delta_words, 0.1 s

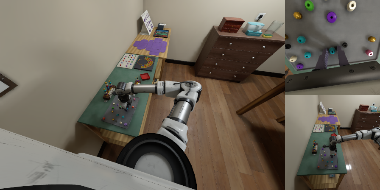R -121 640 375, 0 100 0, 26 0 97, 27. Base. Camera 663, 0 79 62, 100 0 0

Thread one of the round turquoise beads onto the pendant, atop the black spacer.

R down 1 tipaway 0 close 13 B500500500
